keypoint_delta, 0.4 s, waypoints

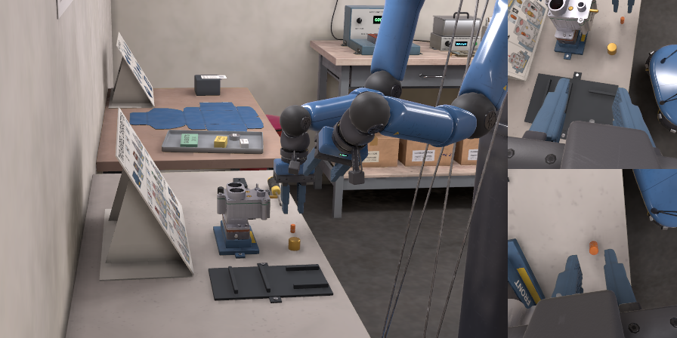R 111 681 1875, 1 100 0, 99 -1 13, 28. L 150 491 1580, -32 71 63, 95 26 18, 50. Base. Camera 746, 1 30 96, 100 -2 0

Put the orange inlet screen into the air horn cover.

R503539501497500498497500499 L500500500 B500500500
